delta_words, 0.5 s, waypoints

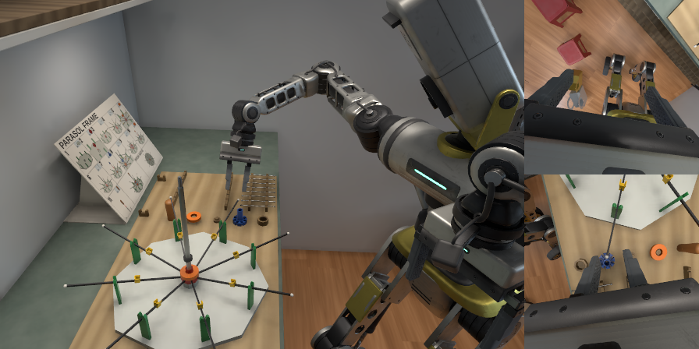R -55 549 843, -11 93 -36, -99 -13 -3, 35. L 258 379 315, 0 100 0, -43 0 90, 110. Base. Camera 701, 2 52 86, 100 -3 0

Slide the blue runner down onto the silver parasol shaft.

R right 25 down 45 away 50 tipnear 21 cw 22 tipright 3 L near 1 tipaway 0 B500500500
